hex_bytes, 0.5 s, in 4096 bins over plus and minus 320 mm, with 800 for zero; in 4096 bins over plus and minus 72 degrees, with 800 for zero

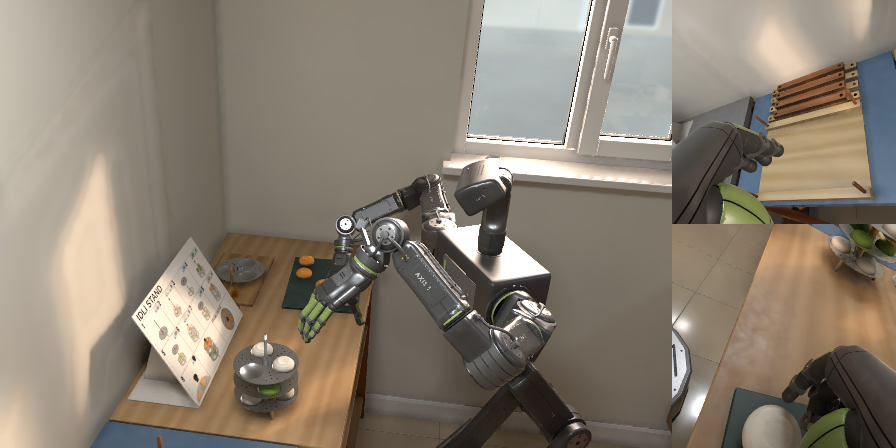R 72 1154 1781, 17 98 -7, -35 0 -94, 41, tips 15 8 124, 15 84 125, 6 43 75, -10 40 66, -21 39 60. L 16 771 1080, 0 100 0, 94 0 33, 96, tips 15 12 123, 21 -106 124, 4 -106 125, -13 -107 122, -28 -104 102. Base. Camera 1194, 1 45 89, 100 -3 0

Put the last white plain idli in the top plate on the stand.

7F5803836800800800A9880081E8008007D5800800800800800800800800800800800800800800800800000800800800800800800800800800800800800800800800800800800
